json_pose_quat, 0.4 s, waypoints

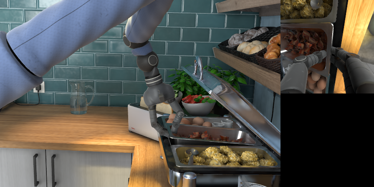R 752 -231 235, 25 -23 -94, -72 61 -34, 2, tips 0 -13 176, 15 12 179, -15 11 178. Camera -125 -1016 612, 66 72 -21, 74 -67 2
{"arm": {"position": [0.752, -0.231, 0.235], "rotation": [0.068, -0.412, 0.895, -0.158], "gripper": 0.002, "thumb": [0.000, -0.013, 0.176], "index": [0.015, 0.012, 0.179], "middle": [-0.015, 0.011, 0.178]}}

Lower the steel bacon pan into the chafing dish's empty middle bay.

{"arm": {"position": [0.752, -0.230, 0.234], "rotation": [0.061, -0.413, 0.897, -0.146], "thumb": [0.000, -0.014, 0.176], "index": [0.015, 0.011, 0.179], "middle": [-0.015, 0.010, 0.178]}}
